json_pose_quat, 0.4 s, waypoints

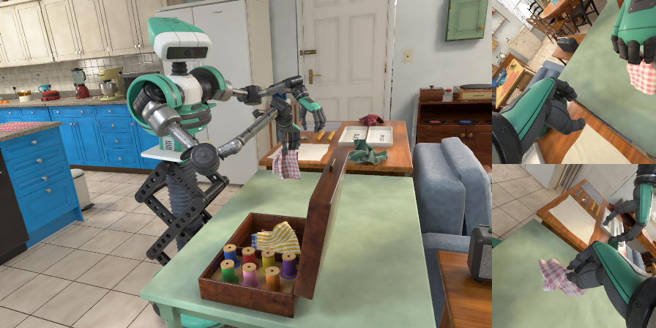R 455 49 160, 1 -1 -100, -2 100 -1, 0, tips 15 38 125, 22 51 126, 4 49 125, -13 47 122, -28 49 109. L 518 234 208, 0 0 -100, -87 50 0, 48, tips 15 -16 124, 21 -78 125, 4 -78 125, -13 -79 122, -27 -80 109. Base. Camera 812 -1236 564, -37 87 -32, 93 36 -9
{"right": {"position": [0.455, 0.049, 0.160], "rotation": [0.002, -0.011, 1.000, -0.004], "gripper": 0.000, "thumb": [0.015, 0.038, 0.125], "index": [0.022, 0.051, 0.126], "middle": [0.004, 0.049, 0.125], "ring": [-0.013, 0.047, 0.122], "little": [-0.028, 0.049, 0.109]}, "left": {"position": [0.518, 0.234, 0.208], "rotation": [0.001, 0.501, -0.865, 0.002], "gripper": 0.048, "thumb": [0.015, -0.016, 0.124], "index": [0.021, -0.078, 0.125], "middle": [0.004, -0.078, 0.125], "ring": [-0.013, -0.079, 0.122], "little": [-0.027, -0.080, 0.109]}, "base": [0.000, 0.000, 0.000]}

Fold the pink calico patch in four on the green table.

{"right": {"position": [0.455, 0.045, 0.160], "rotation": [0.004, -0.011, 1.000, 0.005], "thumb": [0.016, 0.050, 0.121], "index": [0.021, 0.044, 0.123], "middle": [0.004, 0.048, 0.125], "little": [-0.028, 0.050, 0.109]}, "left": {"position": [0.518, 0.230, 0.209], "rotation": [0.001, 0.502, -0.865, -0.003], "thumb": [0.015, -0.015, 0.124], "little": [-0.027, -0.081, 0.109]}, "base": [0.000, -0.094, 0.000]}
